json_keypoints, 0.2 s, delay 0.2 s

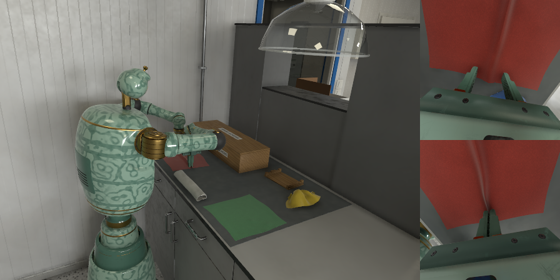R 449 -8 915, 0 0 -100, 96 -28 0, 2. L 514 200 918, -1 -1 -100, -96 27 1, 54. Base. Camera -532 -1219 1644, 64 69 -34, 74 -67 5
{"right": {"points": [449.1, -7.4, 1035.2, 438.3, -4.6, 915.2, 459.5, -10.7, 915.2]}, "left": {"points": [515.4, 200.5, 1038.5, 478.2, 209.8, 918.9, 549.6, 190.1, 918.1]}, "base": [0.0, 0.0, 0.000]}

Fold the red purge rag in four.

{"right": {"points": [449.3, -7.9, 1030.8, 438.8, -5.5, 910.8, 458.6, -11.2, 910.7]}, "left": {"points": [516.4, 200.3, 1035.1, 479.2, 209.9, 915.5, 550.4, 189.6, 914.7]}, "base": [0.0, 0.1, 0.000]}
